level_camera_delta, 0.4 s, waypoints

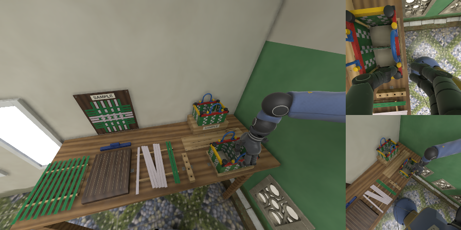R 372 599 340, 0 100 0, 6 0 -100, 32, tips 0 -28 177, 15 26 178, -15 26 178. Base. Camera 832, 0 64 76, 100 1 0

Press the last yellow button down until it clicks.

R508440555500557500499t500500500i500500500m500500500 B500500500
